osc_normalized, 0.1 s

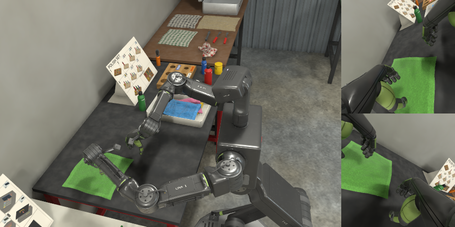R 507 -6 97, 1 -2 -100, 89 -46 2, 51, tips 15 14 124, 21 80 125, 4 80 125, -13 81 121, -28 83 109. L 635 137 100, 1 -2 -100, -59 81 -2, 51, tips 15 -14 124, 21 -80 125, 4 -80 125, -13 -80 122, -28 -83 109. Base. Camera 14 1061 1206, 21 -76 -61, -97 -23 -6

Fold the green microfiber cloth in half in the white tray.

[0.091, -0.001, -0.023, 0.007, 0.002, 0.099, -0.23, -0.001, -0.021, 0.000, 0.000, 0.016, 0.000, 0.000, 0.014, 0.000, 0.000, 0.016, 0.000, 0.000, 0.014, 0.000, 0.038, 0.039, -0.017, 0.008, 0.000, 0.085, -0.23, 0.000, 0.012, 0.000, 0.000, -0.016, 0.000, 0.000, -0.013, 0.000, 0.000, -0.013, 0.000, 0.000, -0.019, 0.000, 0.000, 0.000, 0.000]
